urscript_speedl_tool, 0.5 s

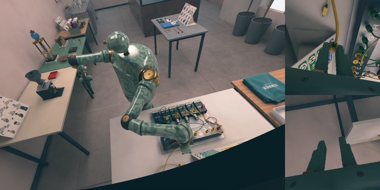R -663 835 936, 26 65 -71, 94 -1 34, 26. L 147 774 270, 18 98 0, -3 0 100, 14. Base. Camera 985, -9 73 68, 99 13 0

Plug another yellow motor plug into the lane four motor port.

speedl(in_tool([0.000, 0.000, 0.000, 0.00, 0.00, 0.00]), a=5) # right
rq_move(195) # right
speedl(in_tool([-0.007, 0.207, -0.047, -0.04, 0.76, 0.65]), a=5) # left
rq_move(255) # left
set_base([0.000, 0.000, 0.000])
